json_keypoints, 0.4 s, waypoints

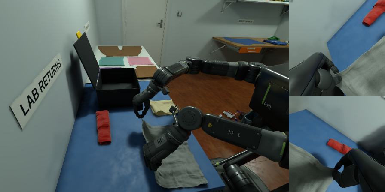R 696 -150 97, -1 10 -99, 100 0 -2, 0, tips 16 42 122, 17 54 124, 7 45 63, -10 43 56, -22 42 51. L 698 120 98, -2 13 -99, -100 0 2, 0, tips 14 -42 124, 17 -54 125, 6 -45 63, -10 -43 56, -22 -41 51. Base. Camera 812 411 577, -19 -82 -53, -98 19 5
{"right": {"points": [698.3, -162.4, 216.8, 686.5, -150.0, 97.6, 706.5, -150.1, 97.3], "thumb": [15.6, 41.7, 122.3], "index": [17.0, 53.9, 124.2], "middle": [6.7, 44.7, 62.8], "ring": [-10.4, 42.6, 55.9], "little": [-22.0, 41.8, 51.0]}, "left": {"points": [699.5, 104.5, 216.6, 687.5, 120.4, 97.9, 707.5, 120.3, 97.5], "thumb": [14.0, -41.7, 123.7], "index": [16.6, -54.2, 125.0], "middle": [6.1, -44.9, 62.8], "ring": [-9.8, -42.6, 55.7], "little": [-21.7, -41.4, 51.2]}, "base": [0.0, 0.0, 0.000]}

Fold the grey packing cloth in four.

{"right": {"points": [680.6, -162.1, 230.0, 665.0, -150.1, 111.2, 685.0, -150.2, 110.2], "thumb": [17.1, 52.3, 117.8], "index": [18.9, 42.1, 118.8], "middle": [6.6, 44.6, 62.7], "ring": [-10.6, 42.9, 55.7], "little": [-21.6, 41.8, 51.0]}, "left": {"points": [681.5, 105.2, 229.8, 666.1, 119.7, 111.2, 686.1, 119.7, 110.3], "thumb": [17.2, -56.7, 118.0], "index": [19.5, -38.7, 118.8], "ring": [-10.0, -42.5, 55.6], "little": [-21.4, -41.4, 51.3]}, "base": [0.0, -0.2, 0.000]}
